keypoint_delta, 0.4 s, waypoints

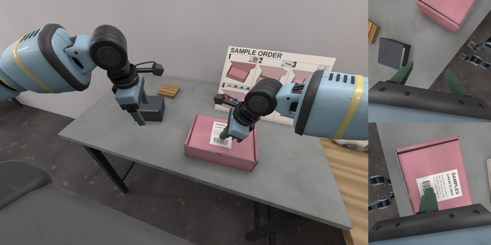R 138 407 330, -24 95 21, 30 -13 95, 0. L -133 320 364, 11 98 16, 3 16 -99, 80. Base. Head 19 46. Camera 1339, 0 72 70, 100 0 0

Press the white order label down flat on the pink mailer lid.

R498517495500500499500500499 L500501501 B500500500
